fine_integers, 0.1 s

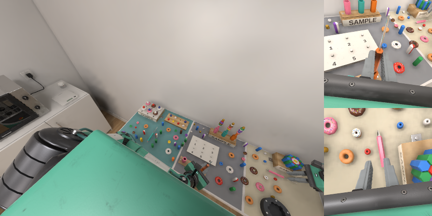R 589 -545 68, 0 42 -91, 100 1 1, 22. L 375 -97 137, 79 -45 -43, -49 -87 0, 13. Base. Camera 123 36 791, 58 33 -75, 49 -87 0
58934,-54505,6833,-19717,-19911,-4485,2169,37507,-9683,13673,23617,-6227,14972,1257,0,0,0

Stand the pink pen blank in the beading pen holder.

58934,-54503,6833,-19716,-19911,-4484,2169,37553,-9691,13092,23613,-6226,14974,609,-2,-4,-2
